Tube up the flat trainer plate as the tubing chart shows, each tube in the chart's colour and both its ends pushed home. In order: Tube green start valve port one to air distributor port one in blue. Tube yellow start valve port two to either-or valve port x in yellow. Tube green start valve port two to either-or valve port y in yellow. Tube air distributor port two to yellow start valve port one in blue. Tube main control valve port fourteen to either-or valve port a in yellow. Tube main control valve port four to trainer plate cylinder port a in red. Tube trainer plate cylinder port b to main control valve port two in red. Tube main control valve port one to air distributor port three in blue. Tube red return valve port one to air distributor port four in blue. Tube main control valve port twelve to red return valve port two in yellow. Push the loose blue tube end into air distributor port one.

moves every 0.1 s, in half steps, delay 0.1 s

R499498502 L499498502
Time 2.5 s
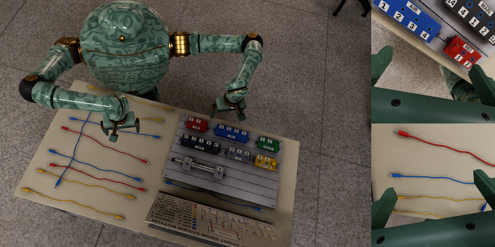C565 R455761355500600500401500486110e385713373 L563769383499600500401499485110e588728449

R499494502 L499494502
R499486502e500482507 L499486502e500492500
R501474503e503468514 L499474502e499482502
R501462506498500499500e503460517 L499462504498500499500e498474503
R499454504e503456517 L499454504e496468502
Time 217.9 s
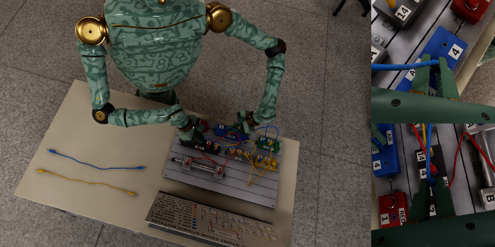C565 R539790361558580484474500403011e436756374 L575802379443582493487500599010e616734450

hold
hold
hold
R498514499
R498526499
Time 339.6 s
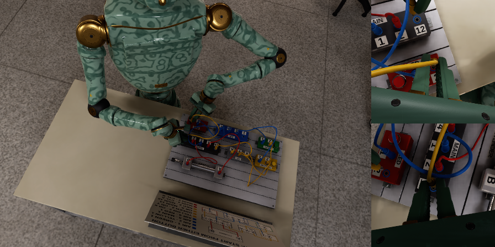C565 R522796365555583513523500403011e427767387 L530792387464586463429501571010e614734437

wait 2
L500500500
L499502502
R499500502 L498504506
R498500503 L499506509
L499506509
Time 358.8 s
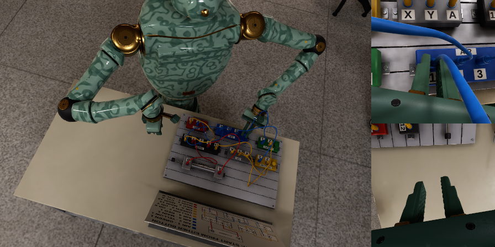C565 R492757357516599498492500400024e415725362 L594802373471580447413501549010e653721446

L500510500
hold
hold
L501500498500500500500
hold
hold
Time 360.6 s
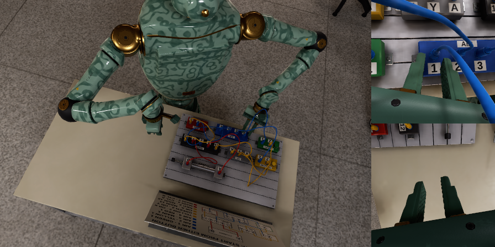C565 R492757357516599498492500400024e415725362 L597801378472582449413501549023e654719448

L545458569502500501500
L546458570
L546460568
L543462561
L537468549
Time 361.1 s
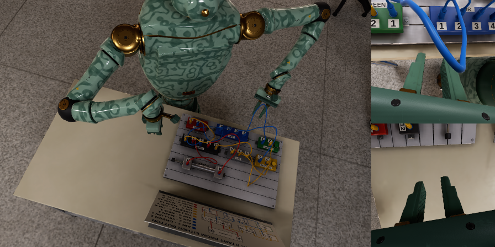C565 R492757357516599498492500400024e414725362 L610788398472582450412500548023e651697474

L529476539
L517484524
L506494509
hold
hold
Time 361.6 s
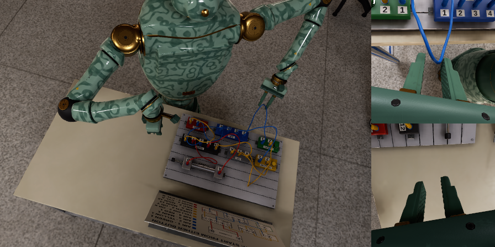C565 R492757357516599498492500400024e414725362 L614785404472582450413500549023e648688478

R500500500500500500540 L502500504
R500500500500500500540 L511502520
R499500502500500500540 L521504536499498502500
R499498502500500500540 L530502548
R500498500500500500540 L536500554
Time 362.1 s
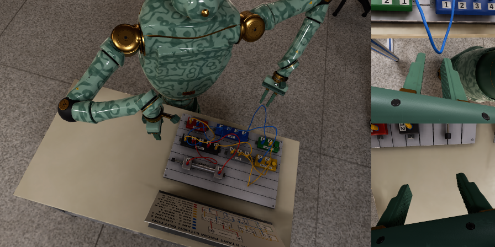C565 R492757357516599498492500400080e414726362 L617785410472582450412499548023e648684477

R500500500500500500515 L538500555500500500540
R500500500 L539496556500500500540
L534492553500500500540
L526492540500500500540
L517496524500500500535
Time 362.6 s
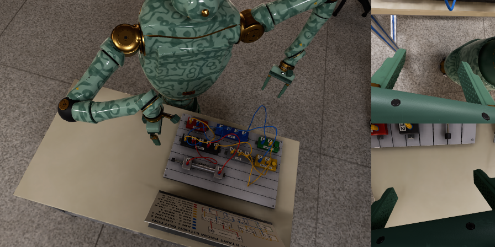C565 R492757357516599498492500400110e415725362 L627784424472582450412500548090e646669467

L508498510
hold
hold
hold
hold
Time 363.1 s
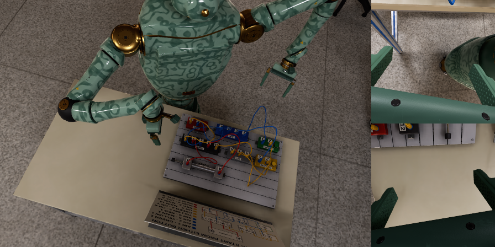C565 R492757357516599498492500400110e415725362 L629783426472582450412500548110e645668466

hold
hold
hold
hold
hold
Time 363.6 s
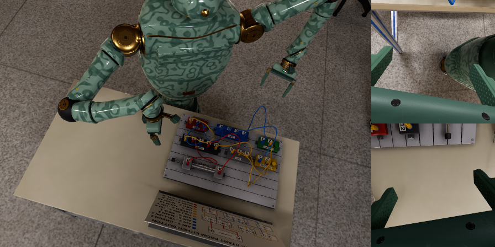C565 R492757357516599498492500400110e415725362 L629783426472582450412500548110e645668466

done
